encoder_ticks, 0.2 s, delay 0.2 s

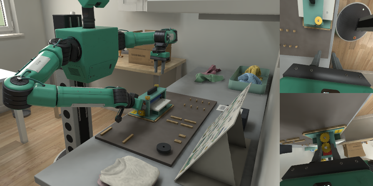R joints 70 63 -89 117 -54 37 -64, 482 -127 87, 1 86 -51, -100 1 0, 31. L joints 93 53 -84 131 98 -95 -16, 422 197 185, -1 0 -100, -100 8 1, 36. Torso joints 558. Base. Camera 997 -1009 546, -48 80 -36, 86 51 1
2845,2760,1033,3383,1434,2467,1314,31,3111,2645,1097,3536,3161,962,1866,36,558,0,0,2048

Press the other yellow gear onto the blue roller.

2833,2771,1045,3377,1454,2481,1286,0,3112,2643,1097,3536,3161,962,1868,36,558,0,0,2048
